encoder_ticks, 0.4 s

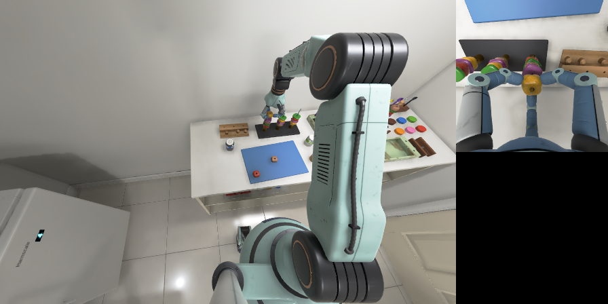R joints 0 43 81 0 52 -68, 589 0 138, 1 0 -100, 37 93 0, 30, tips 0 -24 132, 20 10 132, -20 11 133. Torso joints 317. Base. Camera 35 211 731, 49 0 -87, 1 -100 0
2047,2534,2966,2047,2637,1273,30,0,-24,132,20,10,132,-20,11,133,317,0,0,2048

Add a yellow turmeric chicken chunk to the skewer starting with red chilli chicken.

2047,2554,2970,2047,2613,1273,15,0,-21,131,17,8,130,-17,9,131,317,0,0,2048
